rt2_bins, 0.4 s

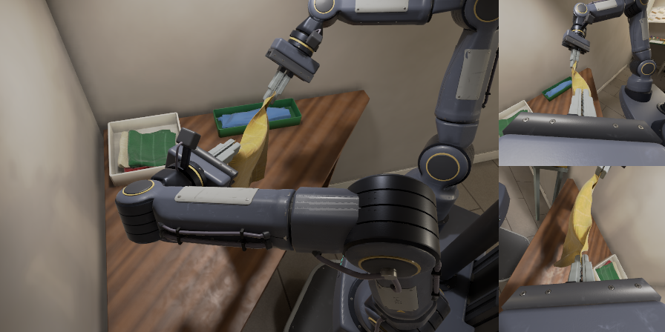R 481 -65 349, 17 70 -70, 82 29 49, 2. L 457 147 393, -4 -95 -31, -99 8 -10, 2. Base. Camera 233 518 889, 28 -56 -78, -87 -49 4

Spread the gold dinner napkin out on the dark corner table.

0 128 117 146 88 93 144 247 128 121 113 125 132 132 243 128 128 128
